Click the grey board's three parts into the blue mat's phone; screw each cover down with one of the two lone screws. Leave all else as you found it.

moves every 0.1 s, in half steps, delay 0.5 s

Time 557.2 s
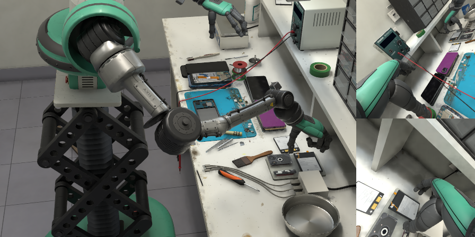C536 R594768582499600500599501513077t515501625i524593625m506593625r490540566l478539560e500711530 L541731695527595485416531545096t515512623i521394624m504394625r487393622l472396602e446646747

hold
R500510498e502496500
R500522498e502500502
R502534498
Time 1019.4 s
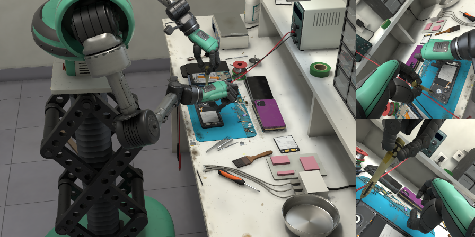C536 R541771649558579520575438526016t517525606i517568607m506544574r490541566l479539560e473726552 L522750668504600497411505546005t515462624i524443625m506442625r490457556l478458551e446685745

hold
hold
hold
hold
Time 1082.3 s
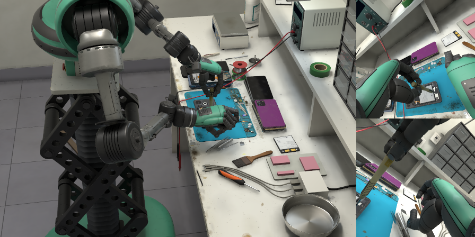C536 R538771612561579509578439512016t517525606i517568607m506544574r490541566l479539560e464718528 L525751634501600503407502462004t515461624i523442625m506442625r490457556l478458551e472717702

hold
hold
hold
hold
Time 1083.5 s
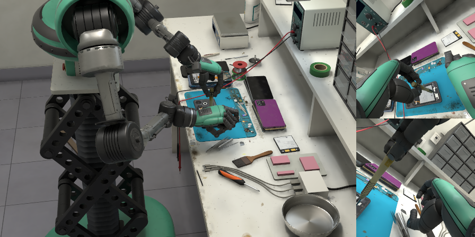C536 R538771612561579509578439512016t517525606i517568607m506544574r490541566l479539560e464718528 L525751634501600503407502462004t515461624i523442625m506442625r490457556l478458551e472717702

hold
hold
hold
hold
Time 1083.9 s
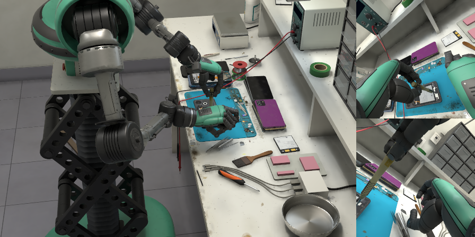C536 R538771612561579509578439512016t517525606i517568607m506544574r490541566l479539560e464718528 L525751634501600503407502462005t515462624i523442625m506442625r490457556l478458551e472717702

hold
hold
Lt500491496m500506497
hold
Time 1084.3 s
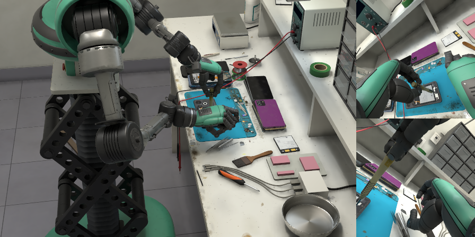C536 R538771612561579509578439512016t517525606i517568607m506544574r490541566l479539560e464718528 L525751634501600503407502462005t515462624i523442625m506442625r490457556l478458551e472717702

hold
hold
Lt500489496
hold
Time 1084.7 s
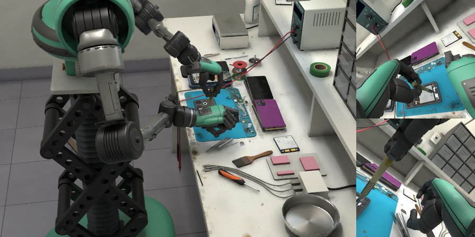C536 R538771612561579509578439512016t517525606i517568607m506544574r490541566l479539560e464718528 L525751634501600503407502462005t515462624i523442625m506442625r490457556l478458551e472717702

hold
hold
L500498500
hold
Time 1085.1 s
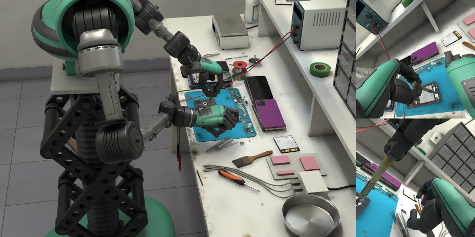C536 R538771612561579509578439512016t517525606i517568607m506544574r490541566l479539560e464718528 L525751634501600503407502462005t515462623i523443625m506442624r490457556l478458551e472717702

hold
L502498498
hold
L500498500
hold
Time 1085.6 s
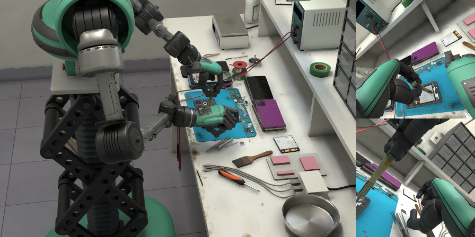C536 R538771612561579509578439512016t517525606i517568607m506544574r490541566l479539560e464718528 L525751634501600503407502462005t515462623i523443625m506442624r490457556l478458551e472717702

hold
hold
hold
hold
hold
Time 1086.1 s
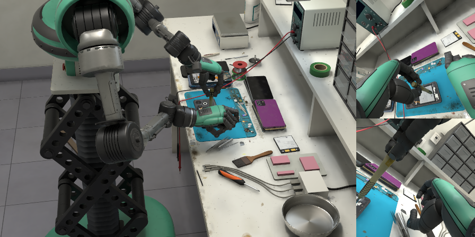C536 R538771612561579509578439512016t517525606i517568607m506544574r490541566l479539560e464718528 L525751634501600503407502462005t515462623i523443625m506442624r490457556l478458551e472717702

L496500502498500494500
L494500502497500488500
L494500502496500490500
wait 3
L500500498
L498500498
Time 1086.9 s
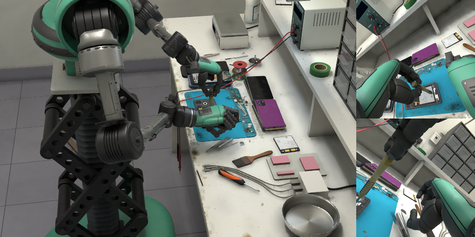C536 R538771612561579509578439512016t517525606i517568607m506544574r490541566l479539560e464718528 L524751634506600502408507462005t515462623i523443625m506442624r490457556l478458551e470718704

hold
hold
hold
hold
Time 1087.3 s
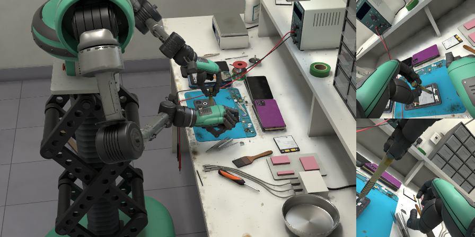C536 R538771612561579509578439512016t517525606i517568607m506544574r490541566l479539560e464718528 L524751634507600501408507462005t515462623i523443625m506442624r490457556l478458551e470718704

hold
hold
L500498502
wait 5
L500500498
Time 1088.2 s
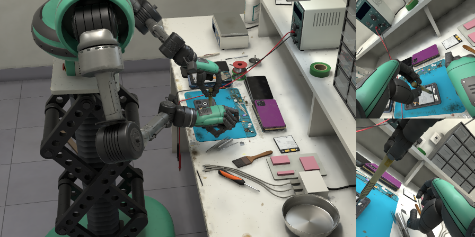C536 R538771612561579509578439512016t517525606i517568607m506544574r490541566l479539560e464718528 L524751634507600501408507462005t515462623i523443625m506442624r490457556l478458551e470718704

hold
Lt500490497i499505498m500505498
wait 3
L500498502
hold
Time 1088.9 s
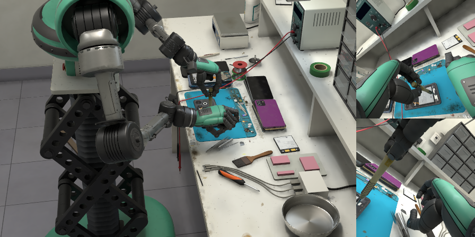C536 R538771612561579509578439512016t517525606i517568607m506544574r490541566l479539560e464718528 L524751634507600501408507462005t515462623i523443625m506442624r490457556l478458551e470718704

hold
L498500500
hold
hold
hold
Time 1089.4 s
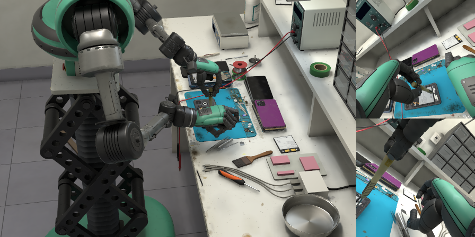C536 R538771612561579509578439512016t517525606i517568607m506544574r490541566l479539560e464718528 L524751634507600501408507462005t515462624i523443625m506442625r490457556l478458551e470718704

hold
hold
L500500498
L502500498
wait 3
L496498502
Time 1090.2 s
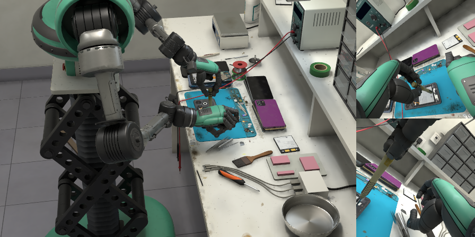C536 R538771612561579509578439512016t517525606i517568607m506544574r490541566l479539560e464718528 L524751634507600501408507462005t515462624i523443625m506442625r490457556l478458551e470718704

hold
L496500502
hold
hold
L500498500
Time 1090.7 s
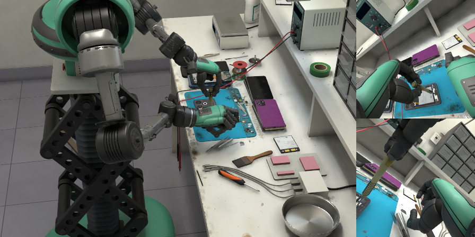C536 R538771612561579509578439512016t517525606i517568607m506544574r490541566l479539560e464718528 L524751634507600501408507462005t515462624i523443625m506442625r490457556l478458551e470718704

hold
hold
hold
L500498500
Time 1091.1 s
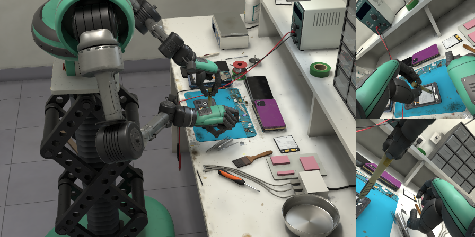C536 R538771612561579509578439512016t517525606i517568607m506544574r490541566l479539560e464718528 L523751634507600501408507462005t515462624i523443625m506442625r490457556l478458551e470718704

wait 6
L500500500
L500502500
L500504500
Le504496502
hold
hold
hold
L500502500
hold
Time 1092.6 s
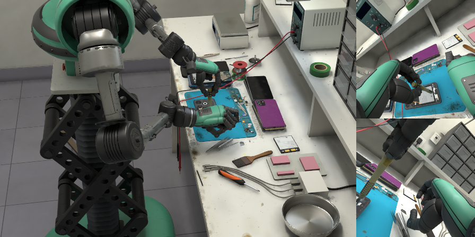C536 R538771612561579509578439512016t517525606i517568607m506544574r490541566l479539560e464718528 L523751634507600501408507462005t515462624i523443625m506442625r490457556l478458551e470718704

hold
L500502500500504502500
L500500500500522500500
L502500502502544500500
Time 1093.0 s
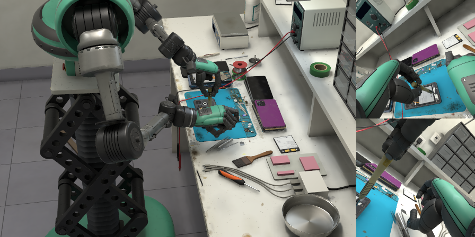C536 R538771612561579509578439512016t517525606i517568607m506544574r490541566l479539560e464718528 L523751634507600502408507462005t515462624i523443625m506442625r490457556l478458551e470717705

L502502504502570500500
L500502504502588500500
L500500502502596500500
L500502502502598502500
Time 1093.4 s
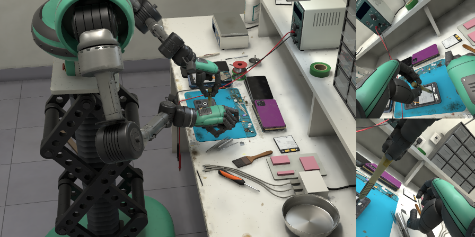C536 R538771612561579509578439512016t517525606i517568607m506544574r490541566l479539560e464718528 L523751634507600501407507465005t515462624i523443625m506442624r490457556l478458551e470716706

L502502502502598502500
L502502502500596502500
L504502504500580500500
L506502504500558500500
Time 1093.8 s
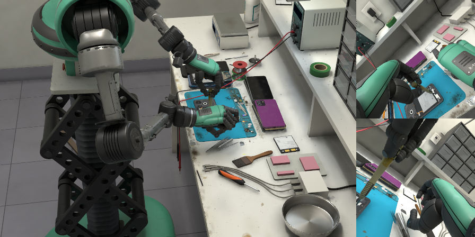C536 R538771612561579509578439512016t517525606i517568607m506544574r490541566l479539560e464718528 L523751634507600500402507518005t515462623i523443625m506442624r490457556l478458551e469706723

L504502502498532500500
L500502500498512502500
hold
L500502500
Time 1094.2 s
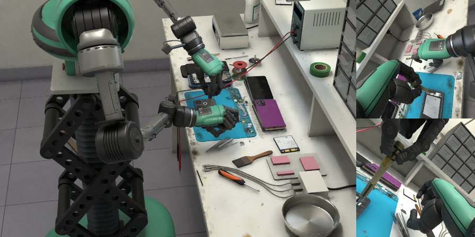C536 R538771612561579509578439512016t517525606i517568607m506544574r490541566l479539560e464718528 L523751634505600497437506577005t515462624i523443625m506442624r490457556l478458551e472693732

L500500500500500500500
L500498500
L500498500500502500500
L500498500502516500500
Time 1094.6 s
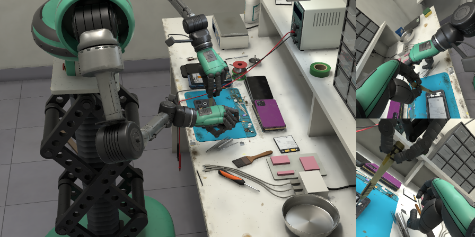C536 R538771612561579509578439512016t517525606i517568607m506544574r490541566l479539560e464718528 L524751634504600495454507589005t515462623i523443625m506442624r490457556l478458551e473690733

L500498500502532500500
L502498500500548500500
L504500502500558502500
L504500502500552502500
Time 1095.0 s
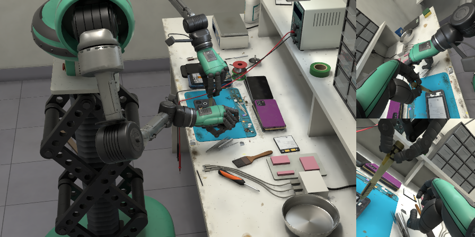C536 R538771612561579509578439512016t517525606i517568607m506544574r490541566l479539560e464718528 L524751635504600495454507589005t515462624i523443625m506442625r490457556l478458551e473689733

L502500500500540500500
L500498500500524500500
hold
L500500502
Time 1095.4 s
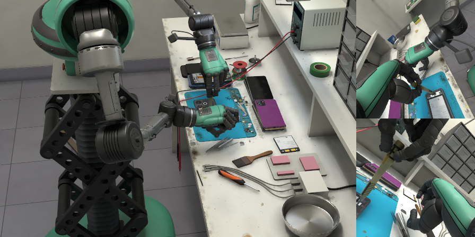C536 R538771612561579509578439512016t517525606i517568607m506544574r490541566l479539560e464718528 L524751635503600495480506598005t515462624i523443625m506442625r490457556l478458551e478686731

hold
hold
hold
hold
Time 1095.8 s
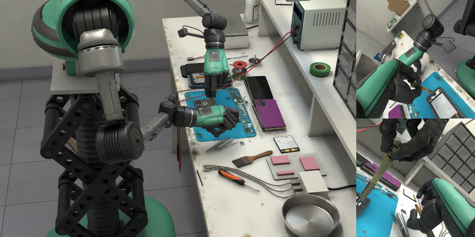C536 R538771612561579509578439512016t517525606i517568607m506544574r490541566l479539560e464718528 L524751635501600494505506600005t515462624i523443625m506442625r490457556l478458551e481686729

L498498502
hold
hold
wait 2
L500500498
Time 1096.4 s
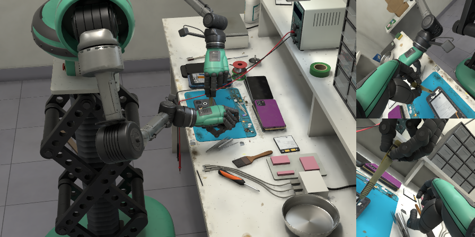C536 R538771612561579509578439512016t517525606i517568607m506544574r490541566l479539560e464718528 L524751635501600494505506600005t515462624i523443625m506442625r490457556l478458551e481686729

hold
hold
hold
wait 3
L500498502
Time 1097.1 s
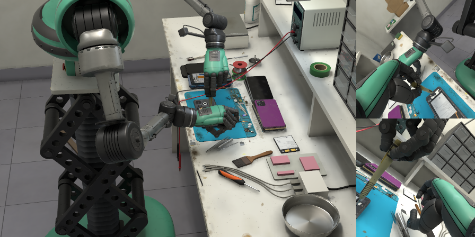C536 R538771612561579509578439512016t517525606i517568607m506544574r490541566l479539560e464718528 L524751635501600494505506600005t515462624i523443625m506442625r490457556l478458551e481686729

L502498502
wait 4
L498498498
hold
L500500498
hold
L500500500
hold
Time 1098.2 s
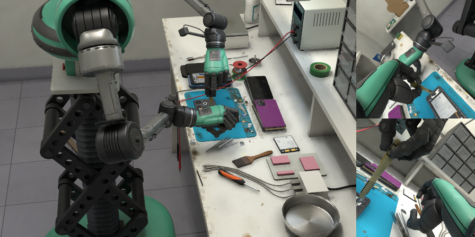C536 R538771612561579509578439512016t517525606i517568607m506544574r490541566l479539560e464718528 L524750635501600494505506600005t515462624i523443625m506442625r490457556l478458551e481686729

hold
hold
hold
L500500502
L498500502
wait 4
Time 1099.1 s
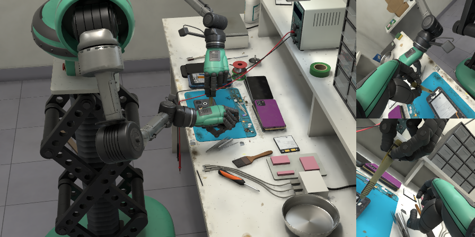C536 R538771612561579509578439512016t517525606i517568607m506544574r490541566l479539560e464718528 L524751635501600494505506600005t515462624i523443625m506442625r490457556l478458551e481686729

L502500500
hold
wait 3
L498498498
hold
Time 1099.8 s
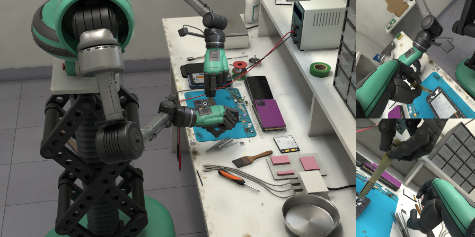C536 R538771612561579509578439512016t517525606i517568607m506544574r490541566l479539560e464718528 L524751635501600494505506600005t515462624i523443625m506442625r490457556l478458551e481686729

hold
hold
L502500500
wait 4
L498500502
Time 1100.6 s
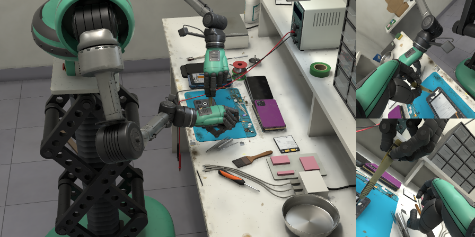C536 R538771612561579509578439512016t517525606i517568607m506544574r490541566l479539560e464718528 L524751635501600494505506600005t515462624i523443625m506442625r490457556l478458551e481687729

hold
hold
L500498500
hold
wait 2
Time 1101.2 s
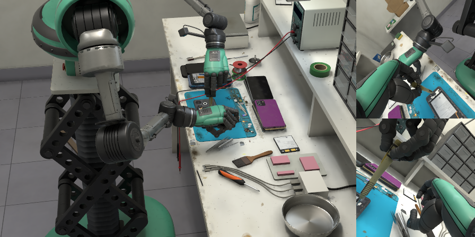C536 R538771612561579509578439512016t517525606i517568607m506544574r490541566l479539560e464718528 L524751635501600494505506600005t515462624i523443625m506442625r490457556l478458551e481687729

hold
hold
L500500498
Lt501490497
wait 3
L500500500
hold
L500502500
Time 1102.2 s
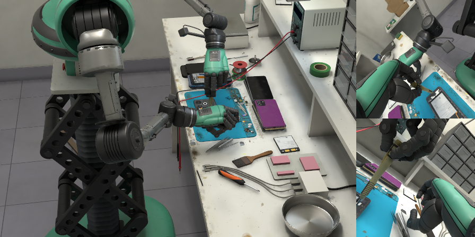C536 R538771612561579509578439512016t517525606i517568607m506544574r490541566l479539560e464718528 L524751635501600494505506600005t515462624i523443625m506442625r490457556l478458551e481687729

hold
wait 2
L500500500500506500500
L500502500500518500500
L502504500500534500500
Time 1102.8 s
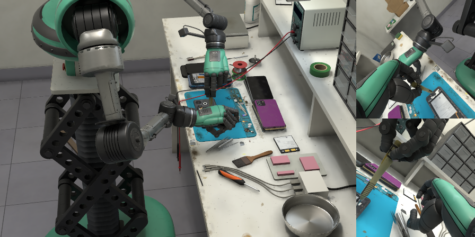C536 R538771612561579509578439512016t517525606i517568607m506544574r490541566l479539560e464718528 L524751635501600494505506600005t515462624i523443625m506442625r490457556l478458551e481687729

L504504502500548500500
L504506502500558500500
L504506500500560500500
L504502498500560500500
